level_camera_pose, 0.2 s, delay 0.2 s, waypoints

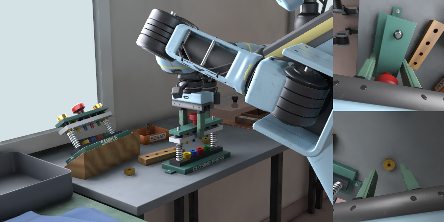R 120 463 1715, -1 100 -1, 5 1 100, 50. L 66 421 1504, 1 100 0, -73 1 68, 50. Base. Camera 518, 0 23 97, 100 2 0
R530616679499600499505501600050 L516605626501600500427501568050 B500500500

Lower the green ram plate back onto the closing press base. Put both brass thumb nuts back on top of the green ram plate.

R530616679500600499506501600050 L516600626502600501427501568050
